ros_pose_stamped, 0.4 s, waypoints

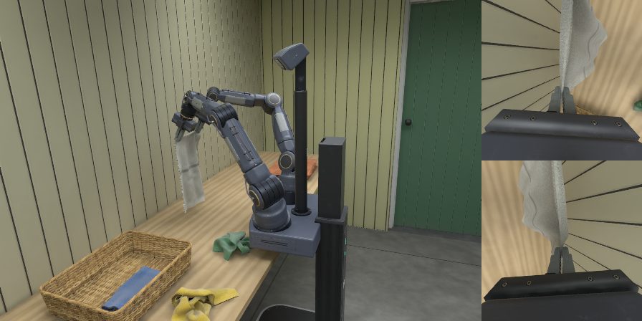R 593 -220 1259, 50 -1 -86, 86 1 50, 4. L 597 -26 1258, 49 0 -87, -87 0 -49, 4. Base. Camera -357 1399 1612, 38 -88 -28, -92 -39 -5
right_pose: {position: {x: 0.5935, y: -0.2204, z: 1.2590}, orientation: {x: 0.681, y: 0.684, z: 0.182, w: 0.187}}
right_gripper: {position: 0.0037}
left_pose: {position: {x: 0.5968, y: -0.0262, z: 1.2577}, orientation: {x: -0.685, y: 0.683, z: -0.179, w: 0.179}}
left_gripper: {position: 0.0044}
base: {forward: 0.0000, left: 0.0000, turn_left: 0.000}

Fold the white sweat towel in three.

right_pose: {position: {x: 0.5936, y: -0.2209, z: 1.2590}, orientation: {x: 0.682, y: 0.684, z: 0.182, w: 0.188}}
right_gripper: {position: 0.0026}
left_pose: {position: {x: 0.5970, y: -0.0260, z: 1.2578}, orientation: {x: -0.684, y: 0.683, z: -0.180, w: 0.180}}
left_gripper: {position: 0.0022}
